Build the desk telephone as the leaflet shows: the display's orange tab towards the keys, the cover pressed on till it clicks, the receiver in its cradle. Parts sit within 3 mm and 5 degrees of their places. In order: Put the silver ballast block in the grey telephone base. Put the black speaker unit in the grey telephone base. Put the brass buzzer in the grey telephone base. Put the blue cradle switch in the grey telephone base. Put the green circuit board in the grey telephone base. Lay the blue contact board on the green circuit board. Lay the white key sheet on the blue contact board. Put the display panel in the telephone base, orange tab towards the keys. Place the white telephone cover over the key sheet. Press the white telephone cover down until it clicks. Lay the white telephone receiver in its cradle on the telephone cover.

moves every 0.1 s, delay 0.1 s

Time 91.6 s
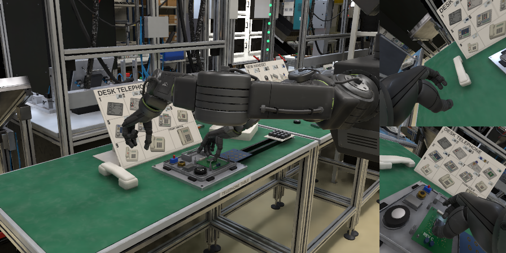C517 R517610538477597494429487569040t513518605i517587605m503553605r490555602l477558592e603552569 L464581484502600501588499452032t513483604i520439605m505438605r492466556l482467550e514530403

Rt500504500m500495500r500495500l500495500
Rt500505500m500495500r500495500l500495500
Rt500505500m500495500r500495500l500495500
R502499501t500505500m500495500r500495500l500495500 L502499501
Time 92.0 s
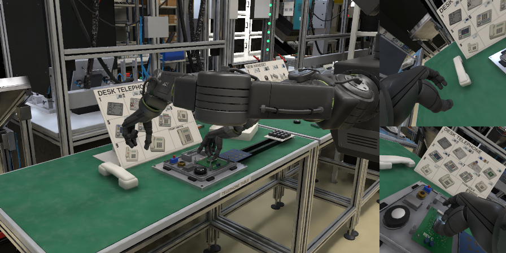C517 R517610538477597494429487569032t513523605i517587605m503547605r490549602l477552592e603552569 L464581484502600501588499452032t513483604i520439605m505438605r492466556l482467550e514530403

Rt500505500m500495500r500495500l500495500
Rt500505500r500495500l500495500
R502499501t500505500l500496500
Rt500505500
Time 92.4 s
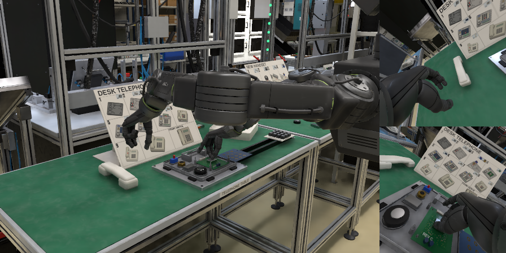C517 R517610538477597494429487569023t513529605i517587605m503542606r490543602l477546592e603552569 L464581485502600501588499452032t513483604i520439605m505438605r492466556l482467550e514530403

Rt500505500
Rt500505500
Rt500502499i500499500r500509500l499506501
Rt500505498i500497501m500499499r500516500l500515500
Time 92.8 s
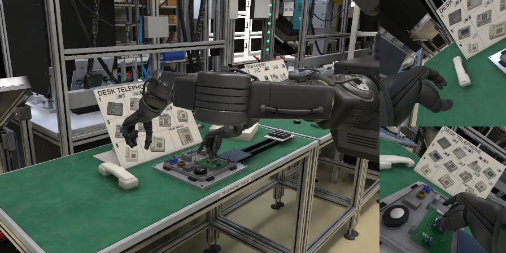C517 R517610538477597494429487569017t513534605i517587605m503542606r490542602l477544592e603552569 L464581485502600501588499452032t513483604i520439605m505438605r492466556l482467550e514530403

Ri500496501r500514500
Rt499502500i500496500m500500499r500495500l500494499
Rm500501500r500495500l500494500
Ri500498499r500494500
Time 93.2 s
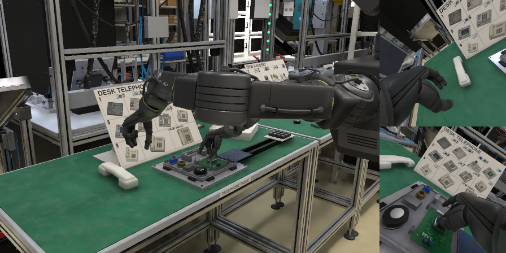C517 R517610538477597494429487569013t513537604i517582606m503542605r489555602l476555592e603552569 L464581485502600501588499452032t513483604i520439605m505438605r492466556l482467550e514530403

Ri500496499r500494500l501495500
Ri500495500m500499500
Ri500494500r500494500
Ri500494500r500497499l500498499
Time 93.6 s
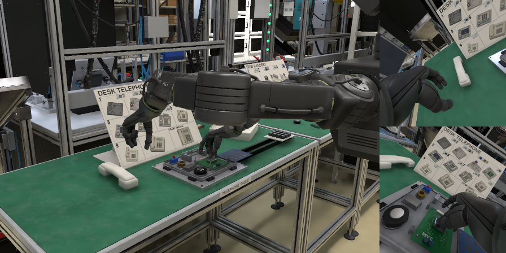C517 R517610538477597494429487569011t513537604i517577605m503543605r489544603l477545592e603552569 L464581485502600501588499452032t513483604i520439605m505438605r492466556l482467550e514530403

Ri500495500
Ri501494500
Ri501494500
Ri500495500
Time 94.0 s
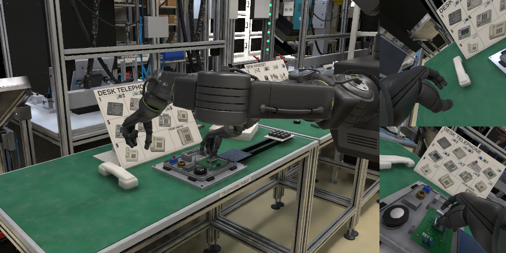C517 R517610538477597494429487569007t513537604i518570605m503542605r489542602l477544591e603552569 L464581485502600501588499452032t513483604i520439605m505438605r492466556l482467550e514530403

Ri500495500
Ri500495500
Ri500495500
R502498500i500495500
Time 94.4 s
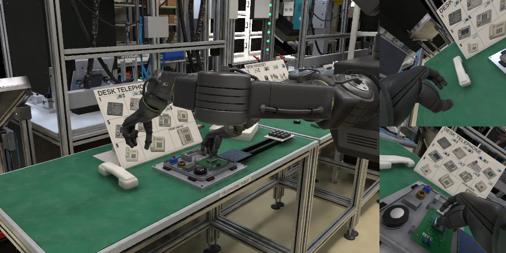C517 R517610538477597494429487569004t513537604i518564605m503542605r489542602l477544591e603552569 L464581485502600501588499452032t513483604i520439605m505438605r492466556l482467550e514530403

R502495500i500496500
R505491503i500496500
R510487507i500496500e507491508
R519486516500500501500t500490500i500493500m500509500r500507500l501507500e516487516
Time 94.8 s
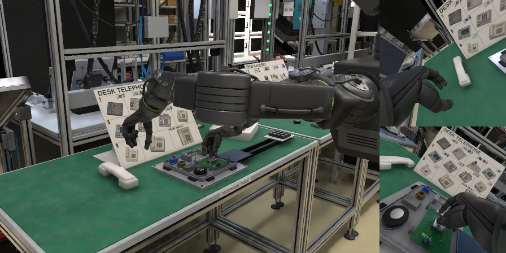C517 R518608538477597494429487569001t513537604i518558605m503542605r489542602l477544591e604550571 L464581485502600501588499452032t513483604i520439605m505438605r492466556l482467550e514530403

R530487526499500502500t500484500i500499500m500513500r500513501l499514500
R540492534t500480500i500507500m500519500r500516501l499518501
R546498540498499502500t500480500i500514500m500519500r501517500l499519501
R546504539t500481500i500518500m500519500r501517500l498520500e552497529
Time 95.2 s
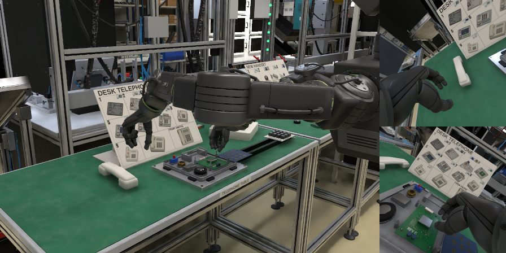C517 R527605547475597494429486569025t513520605i518559605m503558605r489556603l476559592e616548580 L464581485502600501588499452032t513483604i520439605m505438605r492466556l482467550e514530403

R539508533499499501500t500481500i500518500m500518500r500520500l501516498
R529510523499500501500t500481500i500518500m500519500r500519501l501516495
R518509514t500482498i500517498m500519499r500521499l501514493
R509507507t500484495i500516495m500518496r500517497l501513493
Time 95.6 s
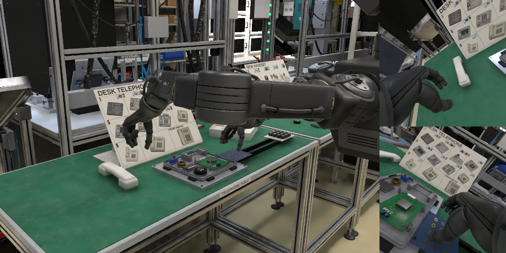C517 R539607557473596492429486569073t513497605i518583606m503581606r490580603l477581590e628548586 L464581485502600501588499452032t513483604i520439605m505438605r492466556l482467550e514530403

Rt500489495r500513496
hold
R502500500i500502499l499503498
Rt501499500l499503498
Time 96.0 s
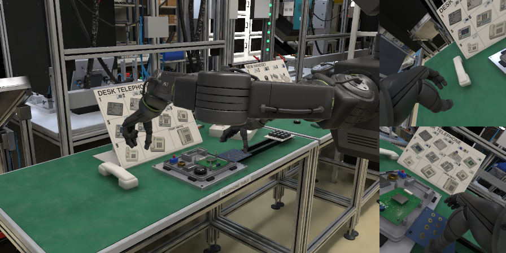C517 R540609558474596492429486569081t513484600i518595601m503596602r490595600l477591584e629549586 L464581485502600501588499452032t513483604i520439605m505438605r492466556l482467550e514530403

Rt501500500r500501499
Rt500501500
Rt499500500
hold
hold
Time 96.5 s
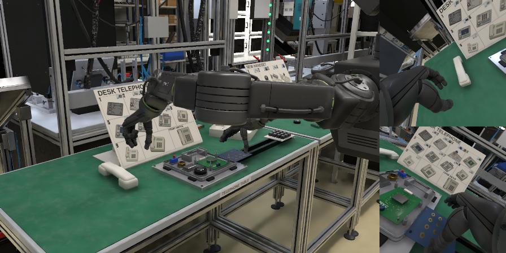C517 R540609558474596492429486569081t513483600i518595601m503596602r490596599l476594582e629549586 L464581485502600501588499452032t513483604i520439605m505438605r492466556l482467550e514530403

R502503500
R502508500
R502517500
R502524500
R502526500
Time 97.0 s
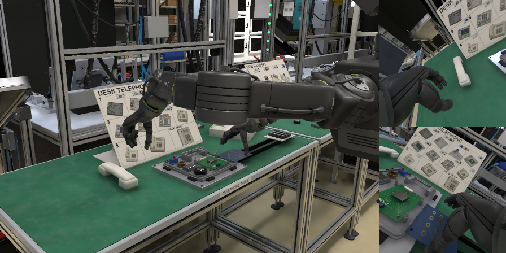C517 R540613558474596492429486569081t512483600i518595601m503596602r490596599l476594582e629552585 L464581485502600501588499452032t513483604i520439605m505438605r492466556l482467550e514530403

R502523500e498512497
R501516500
R501510500
hold
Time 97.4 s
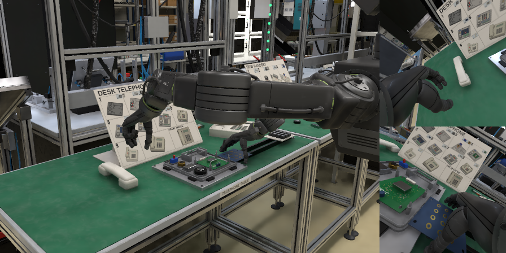C517 R540619558474596492429486569081t512483600i518595601m503596602r490596599l476594582e629555584 L464581485502600501588499452032t513483604i520439605m505438605r492466556l482467550e514530403

hold
hold
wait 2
Rt500506503i500494503m500495503r500495503l500492505
hold
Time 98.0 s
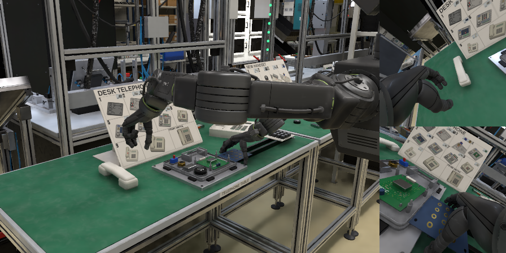C517 R540620558474596492429486569081t512484600i518594601m503595602r490595599l476592583e629555584 L464581485502600501588499452032t513483604i520439605m505438605r492466556l482467550e514530403

Rt500506503i500494503m500495503
Rt500506502i500495502m500495501r500495501l500499501
Rt500501501i500501500m500495501r500495501
Rm500495500
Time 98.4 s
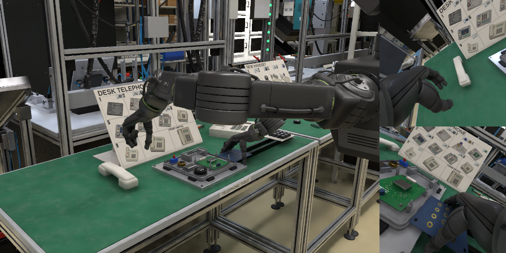C517 R540620558474596492429486569081t513488603i518591603m503589605r490589602l476587586e629555584 L464581485502600501588499452032t513483604i520439605m505438605r492466556l482467550e514530403

Rt500502500i500499500m500499500r500499501l500497502
Rt500509502i500496501
hold
Rt499506502m500499500
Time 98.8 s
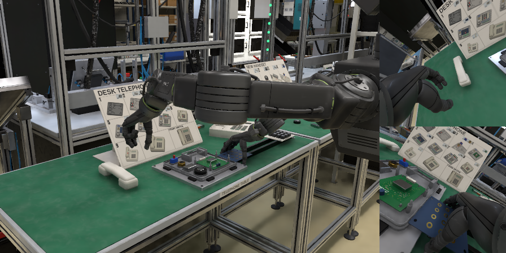C517 R540620558474596492429486569081t513490603i518590604m503588605r490589602l476585587e629555584 L464581485502600501588499452032t513483604i520439605m505438605r492466556l482467550e514530403

Ri500498501
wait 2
R502499500
R502497500
R501494500
R501490500
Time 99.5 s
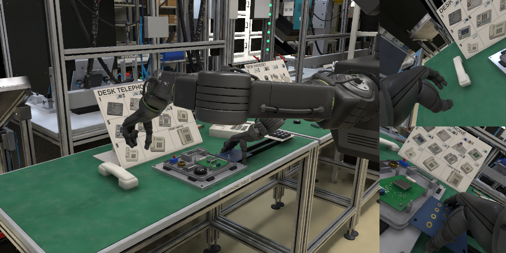C517 R540619558474596492429486569081t513489603i518590604m503588605r490589602l476585588e629555585 L464581485502600501588499452032t513483604i520439605m505438605r492466556l482467550e514530403

R501486499 L502498500
R502483499
R502482500500499500500
R502484500
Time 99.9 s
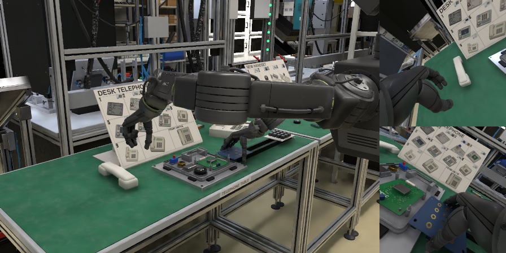C517 R540615558474596492429486569081t513489603i518590604m503588605r490589602l476584588e629553585 L464581485502600501588499452032t513483604i520439605m505438605r492466556l482467550e514530403

R501487501
R501492500
R501495500
hold
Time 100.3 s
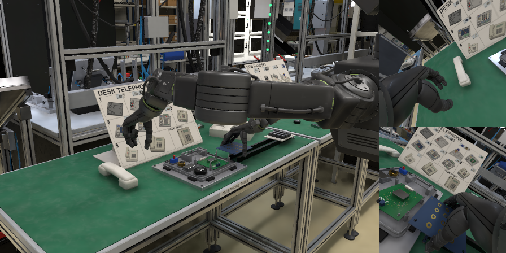C517 R540612558474596492429486569081t513489603i518590604m503588605r490589602l476584588e630551586 L464581485502600501588499452032t513483604i520439605m505438605r492466556l482467550e514530403

hold
hold
R501497500e498496500
R501495500e498495500
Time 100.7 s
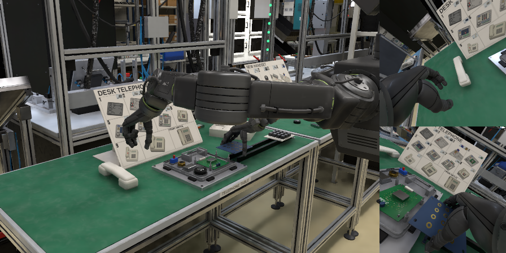C517 R540611558474596492429486569081t513489603i518590604m503588605r490589602l476584588e630550586 L464581485502600501588499452032t513483604i520439605m505438605r492466556l482467550e514530403

R500491499e497492500
R499487497
R496483494
R491481491
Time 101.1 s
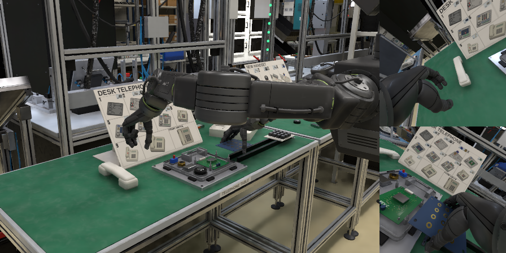C517 R539608557474596492428486569081t513489603i518590604m503588605r490589602l476584588e629548586 L464581485502600501588499452032t513483604i520439605m505438605r492466556l482467550e514530403

R486482486
R480484481501500499500
R474489475e467495485
R470494472e460498479
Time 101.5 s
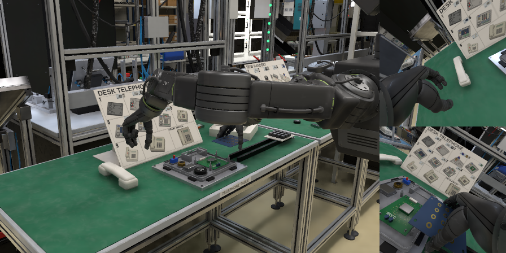C517 R533603552475596492428487568081t512489603i518590604m503588605r490589602l476584588e621546583 L464581485502600501588499452032t513483604i520439605m505438605r492466556l482467550e514530403

R469498471501500499500
R470502472
R474506474
R479509478
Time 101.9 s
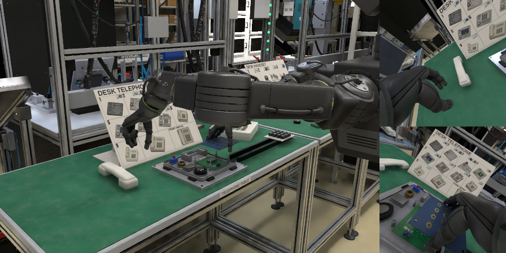C517 R524603544476597493428487568081t513489603i518590604m503588605r490589602l476584588e612546577 L464581485502600501588499452032t513483604i520439605m505438605r492466556l482467550e514530403

R484512484
R490513489
R494513493e491506491
R498511496500500500500
